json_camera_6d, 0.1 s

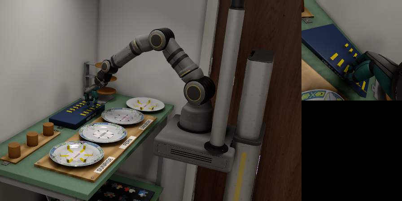R -281 23 1882, 6 96 29, -94 -5 35, 5, tips 12 27 105, 13 52 105, 6 37 62. Base. Camera 731, 8 -94 -34
{"arm": {"position": [-0.281, 0.023, 1.882], "rotation": [-0.350, 0.292, -0.890, -0.935, -0.050, 0.351], "gripper": 0.005, "thumb": [0.012, 0.027, 0.105], "index": [0.013, 0.052, 0.105], "middle": [0.006, 0.037, 0.062]}, "base": [0.000, 0.000, 0.000]}

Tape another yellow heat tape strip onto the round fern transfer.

{"arm": {"position": [-0.282, 0.036, 1.890], "rotation": [-0.346, 0.295, -0.891, -0.937, -0.053, 0.346], "gripper": 0.005, "thumb": [0.012, 0.026, 0.105], "index": [0.013, 0.051, 0.106], "middle": [0.006, 0.037, 0.062]}, "base": [0.000, 0.000, 0.000]}
